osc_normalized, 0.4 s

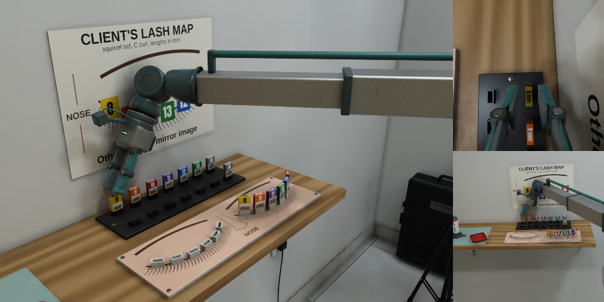R 925 636 72, 0 53 -85, 100 0 0, 23. Camera 215 1049 461, 63 -68 -37, -73 -68 -1

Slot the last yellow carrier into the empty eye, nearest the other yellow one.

[0.000, -0.001, -0.135, 0.000, 0.000, 0.000, 0.52]
